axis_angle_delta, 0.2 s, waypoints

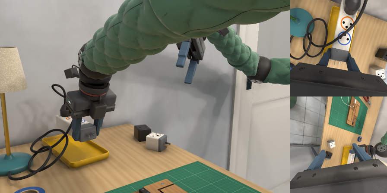R 589 352 218, -15 57 -81, -27 76 59, 86. L 697 615 74, 38 -6 -92, -12 -99 1, 46. Camera 103 1001 322, 69 -69 -21, -71 -71 1

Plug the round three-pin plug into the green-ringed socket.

right position: -0.3 -1.1 0.5; rotation: -0.68 -0.65 -0.32 3.2
left position: 0.8 0.1 -1.7; rotation: 0.71 -0.70 -0.03 0.9; gripper: 3.6
